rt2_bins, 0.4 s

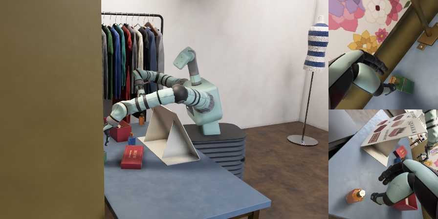R 416 -173 157, 0 0 -100, -1 100 0, 30, tips 12 18 104, 18 61 106, 3 61 105. L 683 410 98, 0 0 -100, -100 -10 0, 30, tips 12 -18 104, 18 -61 105, 4 -61 106. Base. Camera 670 1953 707, -18 -95 -27, -98 18 3

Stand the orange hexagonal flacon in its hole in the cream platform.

0 128 128 128 128 128 128 159 128 128 128 128 128 128 128 128 128 128 129 109 128 128 124 159 128 128 128 128 128 128 128 128 128 128 128 128
